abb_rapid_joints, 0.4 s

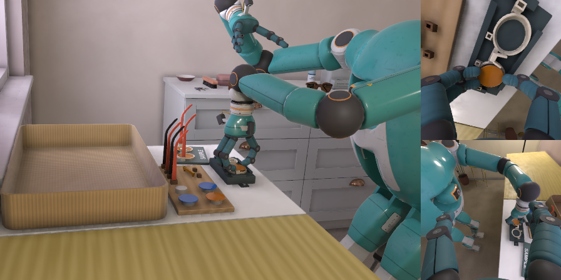R joints 64 63 -2 107 134 -90 51, 401 -150 333, -24 87 -44, 97 24 -5, 126, tips 0 -75 146, 12 74 147, -12 74 147. L joints 90 32 -61 90 -107 96 -81, 493 15 27, -1 0 -100, -90 -44 0, 34, tips 0 27 130, 12 -24 130, -12 -25 131. Torso joints 414. Base. Camera 857 1116 432, -24 -93 -28, -97 23 7
T_ROB_R: MoveAbsJ [64.2,63.0,-2.2,106.6,133.9,-89.7,50.9], vmax, fine, tool0;
T_ROB_R: g_MoveTo 126.1;
T_ROB_R: Set_thumb [0.0,-74.9,145.6];
T_ROB_R: Set_index [11.5,73.6,146.7];
T_ROB_R: Set_middle [-11.5,73.6,146.7];
T_ROB_L: MoveAbsJ [89.9,32.2,-61.2,89.9,-107.5,96.5,-80.8], vmax, fine, tool0;
T_ROB_L: g_MoveTo 33.9;
T_ROB_L: Set_thumb [0.0,26.9,129.7];
T_ROB_L: Set_index [11.5,-23.6,130.2];
T_ROB_L: Set_middle [-11.5,-24.6,130.6];
Set_torso [413.7];
Set_base [0.0,0.0,0.0];

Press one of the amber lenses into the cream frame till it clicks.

T_ROB_L: MoveAbsJ [89.9,32.2,-61.2,89.7,-107.4,96.4,-80.9], vmax, fine, tool0;
T_ROB_L: g_MoveTo 43.7;
T_ROB_L: Set_thumb [0.0,32.0,129.6];
T_ROB_L: Set_index [11.5,-29.8,130.3];
T_ROB_L: Set_middle [-11.5,-30.2,130.6];
Set_base [0.1,-0.1,0.0];
